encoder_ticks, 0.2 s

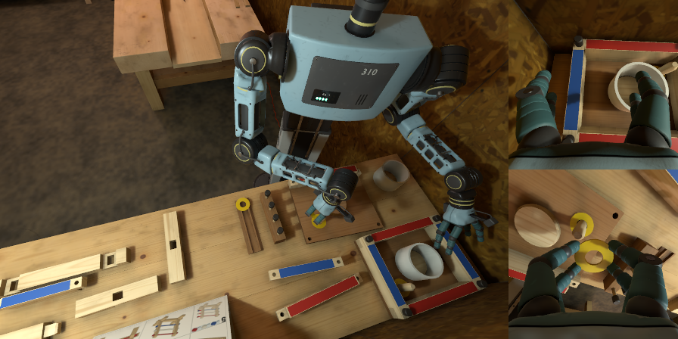R joints 19 4 -60 102 19 -108 106, 314 29 132, 0 -2 -100, 74 -68 1, 36, tips 19 -25 131, 19 28 131, -19 28 131, -19 -26 131. L joints -31 10 32 120 22 -51 92, 379 481 154, 65 28 -71, 39 -92 0, 112, tips 19 66 131, 19 -66 131, -19 -66 131, -19 66 131. Torso joints 837. Base. Camera 615 -203 906, -50 -1 -86, -8 100 4
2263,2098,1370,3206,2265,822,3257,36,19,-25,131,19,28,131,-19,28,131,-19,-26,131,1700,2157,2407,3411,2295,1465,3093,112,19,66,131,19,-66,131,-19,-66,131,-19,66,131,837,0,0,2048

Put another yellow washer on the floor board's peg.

2273,2049,1336,3126,2251,869,3237,22,18,-14,127,19,10,126,-19,10,126,-19,-11,127,1699,2157,2407,3412,2295,1465,3093,112,19,66,131,19,-66,131,-19,-66,131,-19,66,131,837,0,0,2048
